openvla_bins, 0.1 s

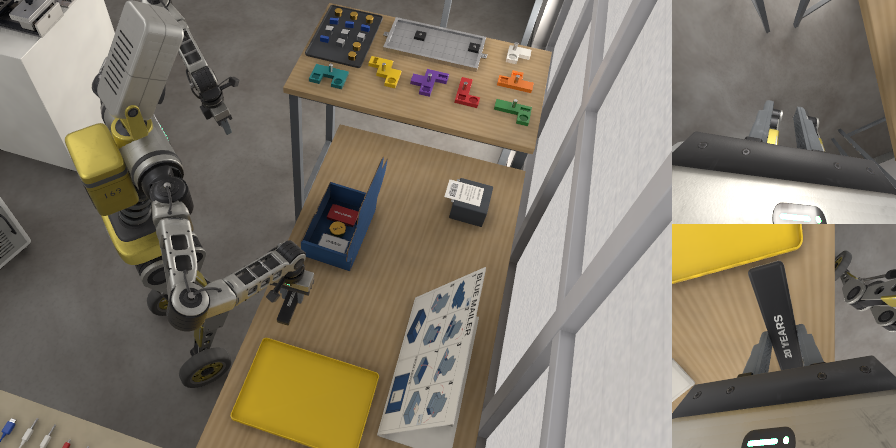R -119 199 1644, -3 58 82, -95 -26 15, 35. L -349 -307 1881, 13 49 86, 51 71 -48, 30. Base. Camera 1579, 3 -57 -82

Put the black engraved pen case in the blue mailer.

135 110 138 128 129 129 58 128 128 128 128 128 128 70 128 128 128
